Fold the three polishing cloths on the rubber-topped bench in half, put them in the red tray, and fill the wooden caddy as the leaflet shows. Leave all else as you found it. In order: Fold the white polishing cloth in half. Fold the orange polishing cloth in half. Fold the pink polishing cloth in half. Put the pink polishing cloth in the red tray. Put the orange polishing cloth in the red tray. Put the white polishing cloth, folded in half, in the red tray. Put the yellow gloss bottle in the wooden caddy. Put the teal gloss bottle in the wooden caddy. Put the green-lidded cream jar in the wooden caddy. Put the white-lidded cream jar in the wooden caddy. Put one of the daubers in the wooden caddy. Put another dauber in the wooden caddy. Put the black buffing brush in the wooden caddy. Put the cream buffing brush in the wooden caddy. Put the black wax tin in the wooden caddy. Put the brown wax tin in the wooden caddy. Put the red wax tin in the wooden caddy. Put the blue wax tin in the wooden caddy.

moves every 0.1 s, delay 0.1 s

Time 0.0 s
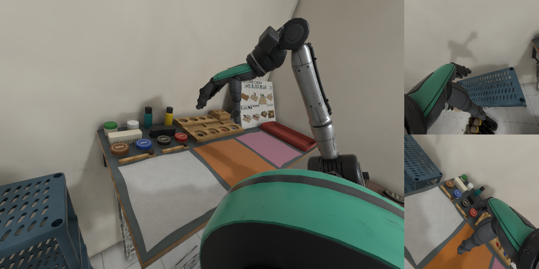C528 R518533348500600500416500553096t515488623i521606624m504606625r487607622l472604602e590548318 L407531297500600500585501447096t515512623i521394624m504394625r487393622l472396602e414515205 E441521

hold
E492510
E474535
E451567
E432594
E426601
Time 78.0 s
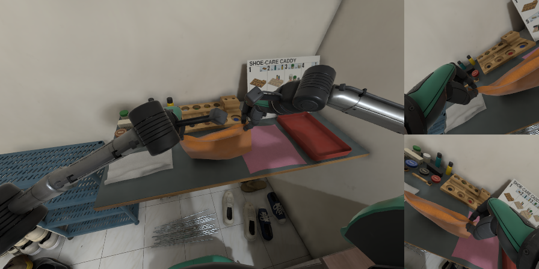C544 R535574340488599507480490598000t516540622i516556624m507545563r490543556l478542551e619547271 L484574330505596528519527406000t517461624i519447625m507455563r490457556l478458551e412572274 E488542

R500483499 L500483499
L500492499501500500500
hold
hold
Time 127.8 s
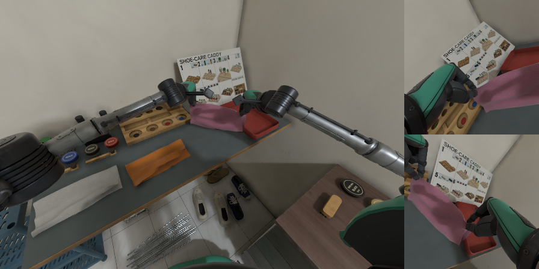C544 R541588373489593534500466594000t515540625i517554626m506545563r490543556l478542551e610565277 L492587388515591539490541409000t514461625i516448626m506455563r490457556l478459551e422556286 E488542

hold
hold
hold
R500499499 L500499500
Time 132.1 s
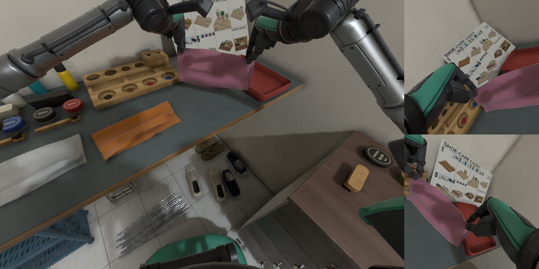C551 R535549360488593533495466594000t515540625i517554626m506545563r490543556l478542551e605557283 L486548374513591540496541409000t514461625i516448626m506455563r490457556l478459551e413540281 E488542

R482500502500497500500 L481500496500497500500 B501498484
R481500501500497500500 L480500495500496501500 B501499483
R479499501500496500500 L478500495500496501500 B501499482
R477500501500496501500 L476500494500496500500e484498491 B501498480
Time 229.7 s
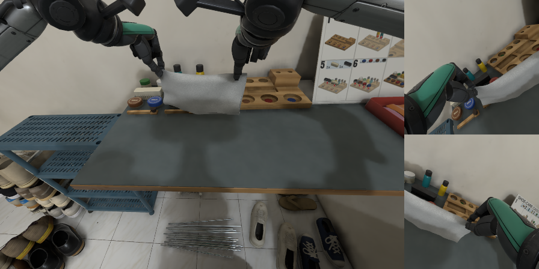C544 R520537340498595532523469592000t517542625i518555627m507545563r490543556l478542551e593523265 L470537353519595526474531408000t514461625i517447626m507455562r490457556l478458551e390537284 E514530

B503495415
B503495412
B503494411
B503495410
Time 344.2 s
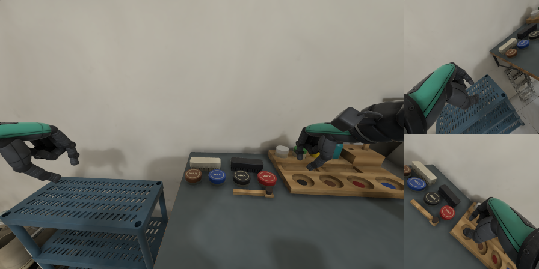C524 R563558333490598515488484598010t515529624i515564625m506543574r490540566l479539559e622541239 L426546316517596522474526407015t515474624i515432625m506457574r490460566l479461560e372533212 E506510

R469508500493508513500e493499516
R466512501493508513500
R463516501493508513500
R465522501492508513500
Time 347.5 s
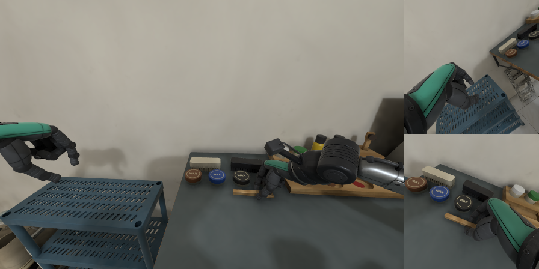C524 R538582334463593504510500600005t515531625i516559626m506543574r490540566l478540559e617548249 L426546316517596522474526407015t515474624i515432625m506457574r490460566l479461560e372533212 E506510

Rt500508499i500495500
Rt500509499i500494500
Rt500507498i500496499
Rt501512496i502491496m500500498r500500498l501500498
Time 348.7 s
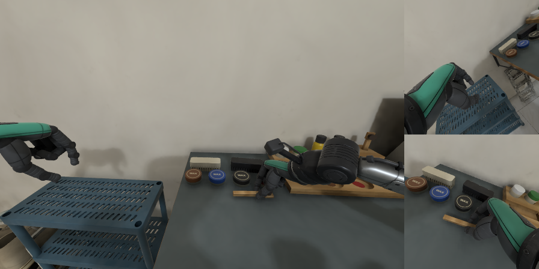C524 R538582334463593504510500600001t515533625i517554625m506543567r490540560l479540554e617548249 L426546316517596522474526407015t515474624i515432625m506457574r490460566l479461560e372533212 E506510

hold
R500499501m500500497r500501498l500501498
R500496501
R500490501
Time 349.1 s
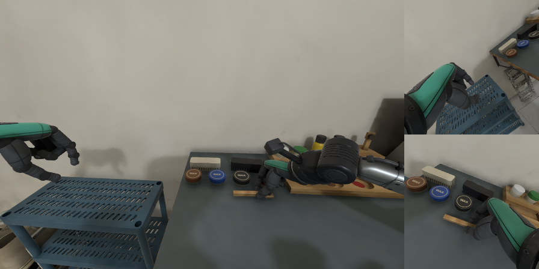C524 R538581334463593504510500600001t515534625i516555626m507544564r490541557l478541552e617548249 L426546316517596522474526407015t515474624i515432625m506457574r490460566l479461560e372533212 E506510

R500485500t502513496i502490496m500501499r500501499l500501499
R500483499t501509498i501493498
R500485499m500501500r500502500
R500487500m500500501r500501501l501499501
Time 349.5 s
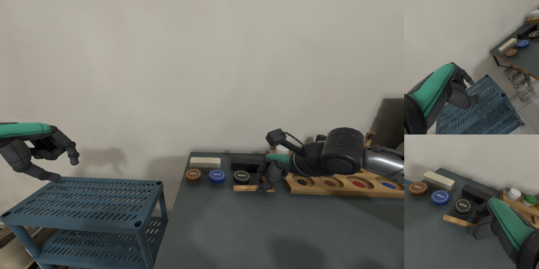C524 R538576333463593504510500600002t515534625i516556626m507545563r490542557l478542551e617547250 L426546316517596522474526407015t515474624i515432625m506457574r490460566l479461560e372533212 E506510

R500490500i501491497
hold
R500498499
hold
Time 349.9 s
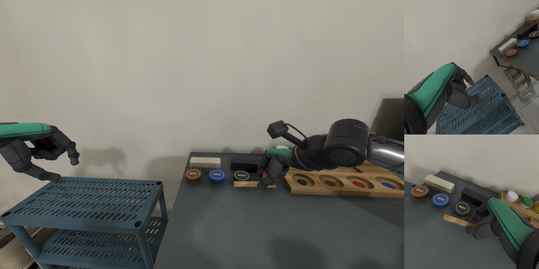C524 R538573333463593504510500600002t515534625i516556626m507544564r490543558l479541552e616546250 L426546316517596522474526407015t515474624i515432625m506457574r490460566l479461560e372533212 E506510

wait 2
R504495499501498498500
R509490498503496495500
R515483496505493492500
R519479495506491490500
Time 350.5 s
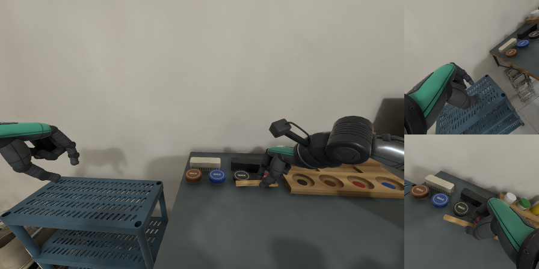C524 R541571333467594505506497600002t515534625i516556626m507544564r490543558l479541552e618545248 L426546316517596522474526407015t515474624i515432625m506457574r490460566l479461560e372533212 E506510

R523477495507490489500
R523478495507490489500
R524480496507490489500
R524481496507489489500
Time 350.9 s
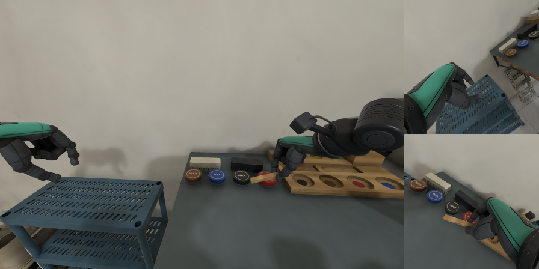C524 R550562331480597510491488599002t515534625i516556626m507544564r490543558l479541552e620542243 L426546316517596522474526407015t515474624i515432625m506457574r490460566l479461560e372533212 E506510

R525484496507489489500
R525485497507490489500
R527487498507490489500
R528488499507490489500e506494481
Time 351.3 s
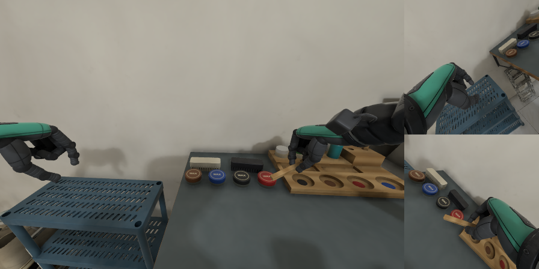C524 R559556330492598517477481595002t515534625i516556626m507544564r490543558l479541552e622541238 L426546316517596522474526407015t515474624i515432625m506457574r490460566l479461560e372533212 E506510

R529489501507490489500e505497483
R530489502507490489500e504498485
R531491504507490489500
R533490506508490489500
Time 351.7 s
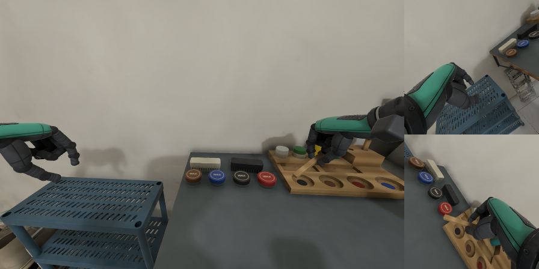C524 R573551331505596527458477588002t515534625i516556626m507544564r490543558l479541552e625540230 L426547316517596522474526407015t515474624i515432625m506457574r490460566l479461560e372533212 E506510

R533491508508490489500
R534492508507490489500t502510497i502490496
R534492510507490489500t502511497i502488496r500500499
R534493511507490489500t502513496i502487495m500501499l500501499
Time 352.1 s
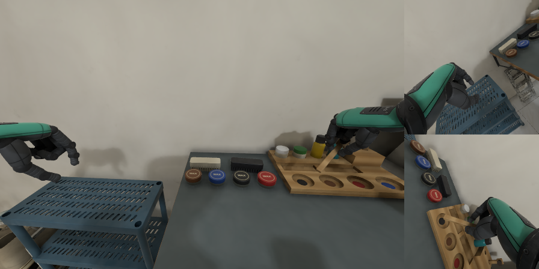C524 R586548334515591538443476579002t515534625i516556626m507544564r490543558l479541552e625540226 L426546316517596522474526407015t515474624i515432625m506457574r490460566l479461560e372533212 E506510

R533494512508490488500t502514496i502486495
R533495513508490488500t502516495i502485494r500501499
R533495514507490488500i503484494m500500499
R532496515507490489500t502514496i502486495
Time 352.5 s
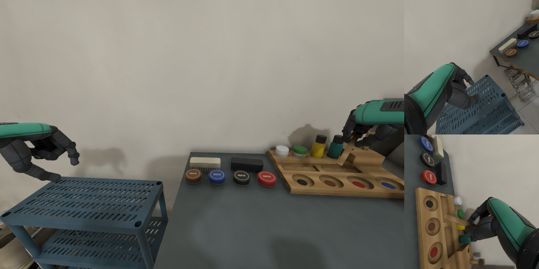C524 R600545340523583550429479567002t515534625i516556626m507545563r490543557l478542551e626541226 L426546316517596522474526407015t515474624i515432625m506457574r490460566l479461560e372533212 E506510

R531498516507490489500t502516495i503485494
R531499517507491489500
R530500519507492490500i503484494
R530501523506493491500t502514496i501487495e496499517
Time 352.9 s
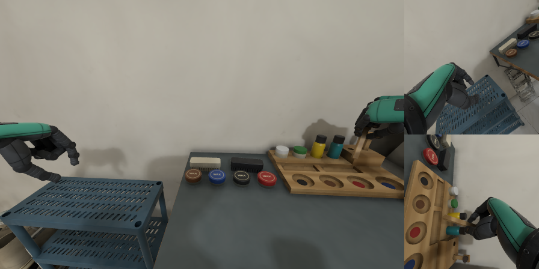C524 R613544346527575561418485555002t515534625i517555626m507545563r490543557l478542551e625542229 L426546316517596522474526407015t515474624i515432625m506457574r490460566l479461560e372533212 E506510

R531503529505494493500t502513496i501488496r499500499
R531504534504495493500t502511497i501489496
R528506536504495493500t502513496i502488495
R524506534504495493500t502514496i502486495
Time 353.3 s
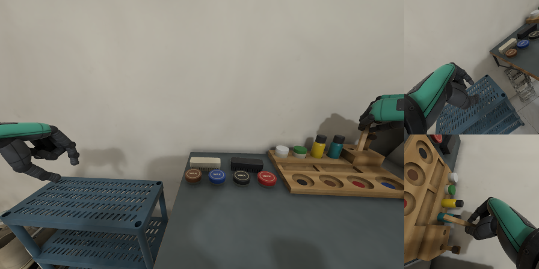C524 R624545357528569567413489548002t515534625i516556626m507545563r490543556l478542551e622541238 L426546316517596522474526407015t515474624i515432625m506457574r490460566l479461560e372533212 E506510

R518507527503496495500t503516495i503485494
R513507521502498496500i503484494
R509508515t502516495
R506509512501500499500t502515495i502486494
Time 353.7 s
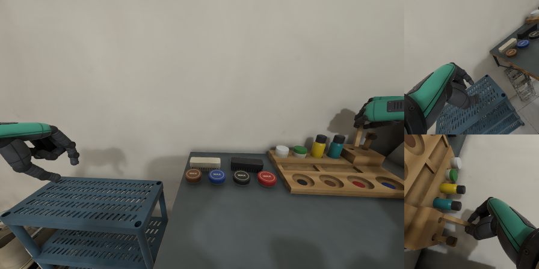C524 R632548369529564572409493542002t515534625i517555626m507545563r489543556l478542551e615541253 L426546316517596522474526407015t515474624i515432625m506457574r490460566l479461560e372533212 E506510

R504509508t502510497i501490496
R502507505t501508498i500493498m500500501
Rr500500501
Ri501492497m500499502r500499501l501499501
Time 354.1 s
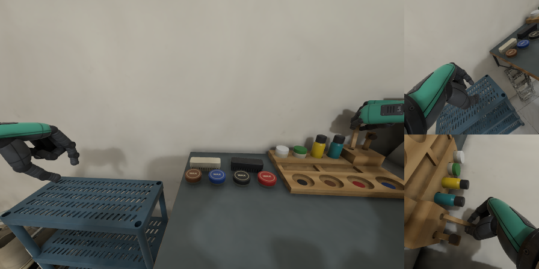C524 R633551372529563572409493542002t515534625i516556626m507545563r489543556l478542551e613542256 L426546316517596522474526407015t515474624i515432625m506457574r490460566l479461560e372533212 E506510

hold
R500500500
hold
hold
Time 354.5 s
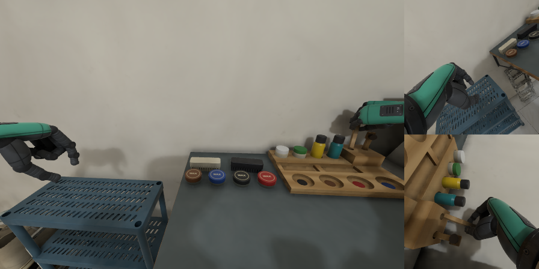C524 R633551373529563572409493542002t515533625i516556625m507544565r490542557l479541552e613542256 L426546316517596522474526407015t515474624i515432625m506457574r490460566l479461560e372533212 E506510

R500501500500499499500
R500502499
R500503499500499498500
R501502499
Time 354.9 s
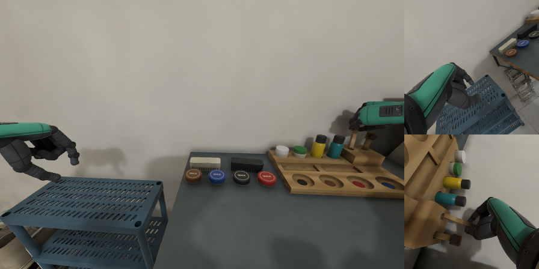C524 R633552372529563572409494541002t515533625i516556625m507544565r490542557l479541552e613542255 L426546316517596522474526407015t515474624i515432625m506457574r490460566l479461560e372533212 E506510

R500501500499499499500
hold
hold
hold
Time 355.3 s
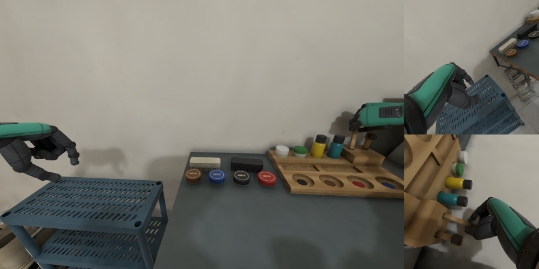C524 R633553372529563572409496540002t515533625i516556625m507544565r490542557l479541552e613542256 L426546316517596522474526407015t515474624i515432625m506457574r490460566l479461560e372533212 E506510

R501500499
hold
R501501500
hold
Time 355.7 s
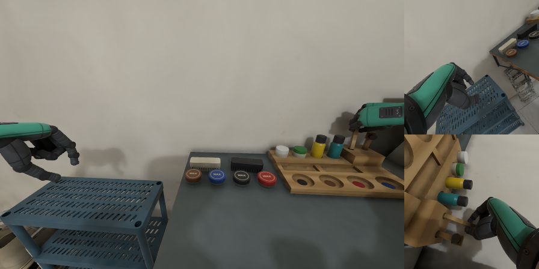C524 R633553372529563572409496540002t515533625i516556625m507544565r490542557l479541552e613542256 L426546316517596522474526407015t515474624i515432625m506457574r490460566l479461560e372533212 E506510

R500502500
R500501500
R501501500
R500501501
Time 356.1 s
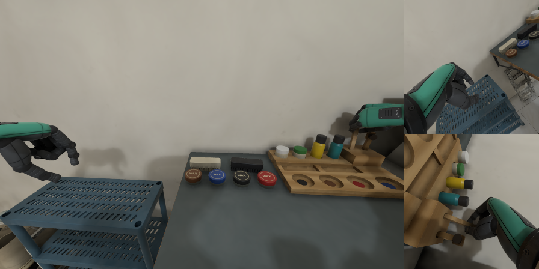C524 R634554373529563572409496540002t515533625i516556625m507544565r490542557l479541552e612542256 L426546316517596522474526407015t515474624i515432625m506457574r490460566l479461560e372533212 E506510

hold
hold
hold
R500500499502500499500
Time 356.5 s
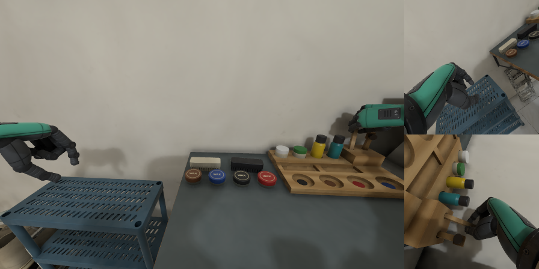C524 R634554373529563572409496540002t515533625i516556625m507544565r490542557l479541552e612542256 L426546316517596522474526407015t515474624i515432625m506457574r490460566l479461560e372533212 E506510

R499500498503500499500
R499501497504500498500
R497501496505499497500
R498501496505499497500
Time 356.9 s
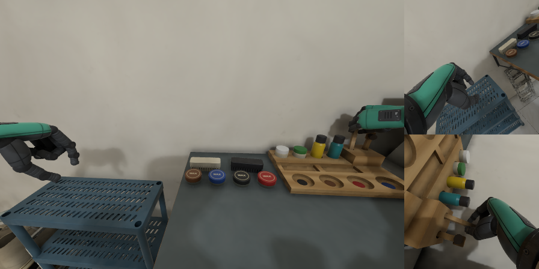C524 R633554372531559575408496540002t515533625i516556625m507544565r490542557l479541552e615545252 L426546316517596522474526407015t515474624i515432625m506457574r490460566l479461560e372533212 E506510

R498501496505498497500
R498501496506498497500
R498502495506497497500e507503487
R498502495506497498500
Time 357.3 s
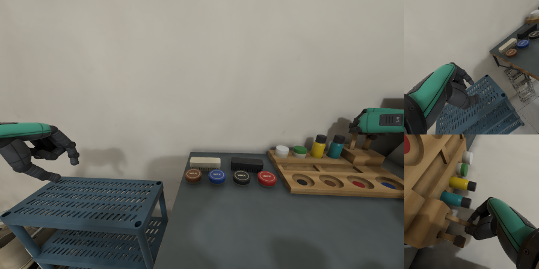C524 R632555371531551580407497537002t515533625i516556625m507544565r490542557l479541552e618547247 L426546316517596522474526407015t515474624i515432625m506457574r490460566l479461560e372533212 E506510

R499501496505497498500
R499503496505497498500
R499503497505497499500
R500504497505497499500
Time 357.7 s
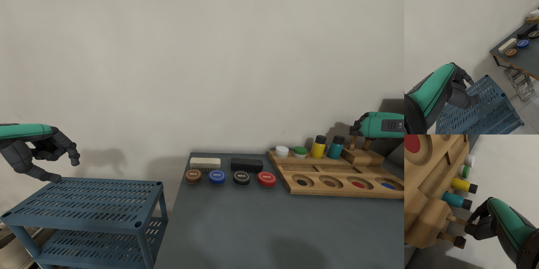C524 R632556369529544585406497534002t515533625i516556625m507544565r490542557l479541552e620549244 L426547316517596522474526407015t515474624i515432625m506457574r490460566l479461560e372533212 E506510

R500503496504496499500
R500503496504497498500
R499504497504497498500
R499504498504497499500
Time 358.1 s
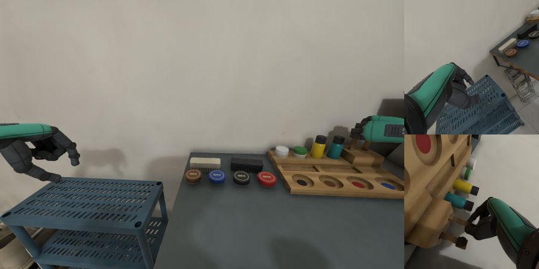C524 R632557368526539588404498529002t515533625i516556625m507544565r490542557l479541552e620551242 L426547316517596522474526407015t515474624i515432625m506457574r490460566l479461560e372533212 E506510

R500503498503498500500
hold
hold
hold
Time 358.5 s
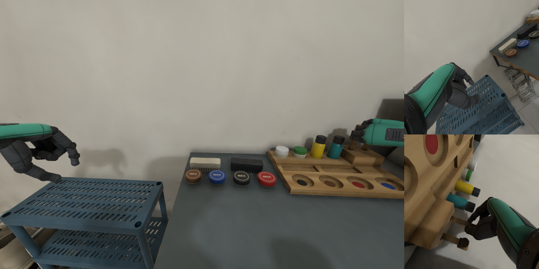C524 R632558368525536590404497527002t515533625i516556625m507544565r490542557l479541552e620552241 L426547316517596522474526407015t515474624i515432625m506457574r490460566l479461560e372533212 E506510

R499501500500498499500
R500502500500497499500
R501504500501496500500
R501505499501495500500
R500505499501495500500
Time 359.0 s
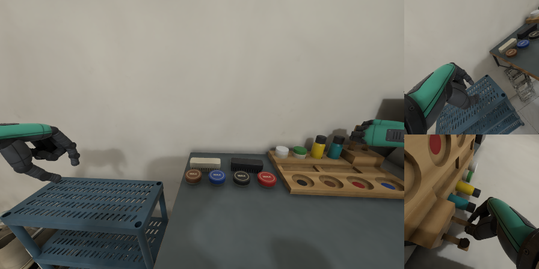C524 R632559368521535591403497523002t515533625i516556625m507544565r490542557l479541552e620553243 L426547316517596522474526407015t515474624i515432625m506457574r490460566l479461560e372533212 E506510

R501505499500496500500t500509497r500500501l500500501
R501506500500497500500
R500506500500497500500
R500506499
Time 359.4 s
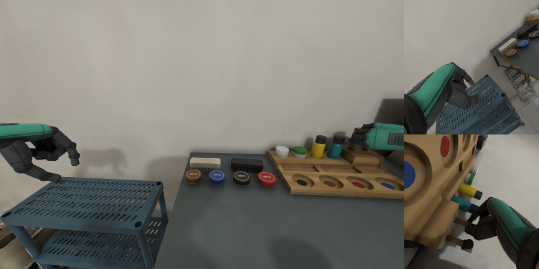C524 R632561368516535592402497518002t514534625i516556626m507544565r490542558l478541553e619554244 L426547316517596522474526407015t515474624i515432625m506457574r490460566l479461560e372533212 E506510

R501505499500498500500
R501505499500498500500
R500504500500498500500
R500504500
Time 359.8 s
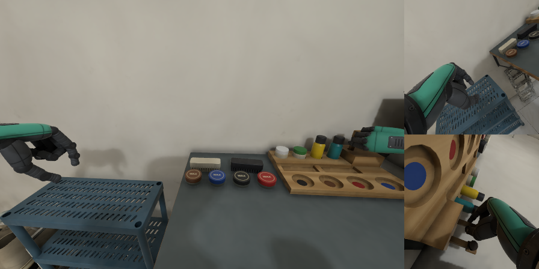C524 R632563368513535593401497515002t514534625i516556625m507544565r490542558l478541553e618555245 L426547316517596522474526407015t515474624i515432625m506457574r490460566l479461560e372533212 E506510

R500503500500499499500
hold
hold
hold
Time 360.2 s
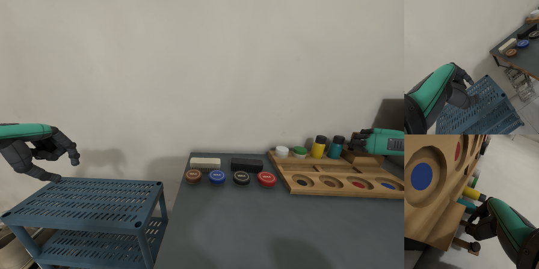C524 R632564368512535593401498514002t514534625i516556625m507544565r490542558l478541553e618555246 L426547316517596522474526407015t515474624i515432625m506457574r490460566l479461560e372533212 E506510

Rt501504499i501496499
Rt499500500i500499500
Rt500499500i500501500
Rt500498500i500501500
Rt500498500i499502500
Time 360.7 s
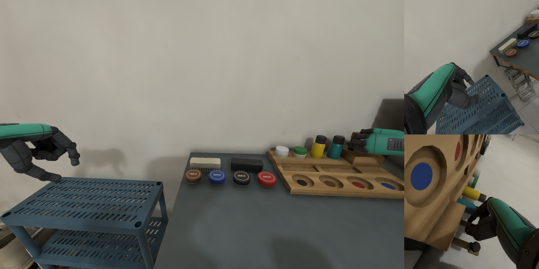C524 R632564368512535593401498514004t514532625i516557626m507544565r490542558l478541553e618555246 L426547316517596522474526407015t515474624i515432625m506457574r490460566l479461560e372533212 E506510

Rt500497500i499503500
Rt500497500i499506500m500499503r500500502l500500502
R500500500t501499500m500498504l500500503
Rm500500507r501497504l500500503
